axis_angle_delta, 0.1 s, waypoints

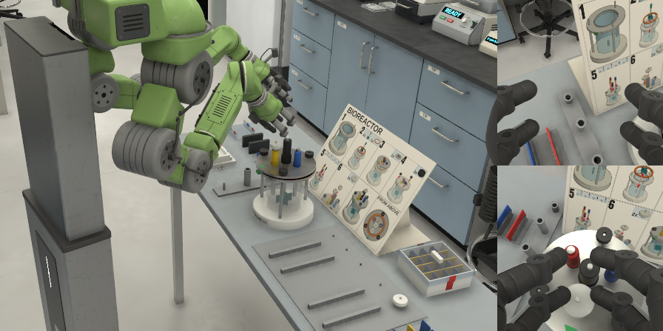R 506 -13 291, 66 13 -74, 19 -98 0, 17, tips 19 -17 147, 18 16 146, -18 16 147, -18 -16 147. L 650 158 286, 59 -42 -69, -58 -82 0, 70, tips 18 43 147, 18 -43 147, -18 -43 147, -18 43 147. Base. Camera -481 -1223 1033, 51 71 -49, 82 -57 3

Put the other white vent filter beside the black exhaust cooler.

right position: 0.3 -1.1 -0.3; rotation: -0.50 0.59 0.64 0.8; gripper: 3.2; thumb: 0.0 -1.0 0.0; index: 0.0 1.0 0.0; middle: 0.0 1.0 0.0; ring: 0.0 -1.0 0.0
left position: 0.0 0.0 0.0; rotation: 0.82 -0.45 0.36 0.2; thumb: 0.0 0.0 0.0; index: 0.0 0.0 0.0; middle: 0.0 0.0 0.0; ring: 0.0 0.0 0.0
base: 0.0 0.0 0.0
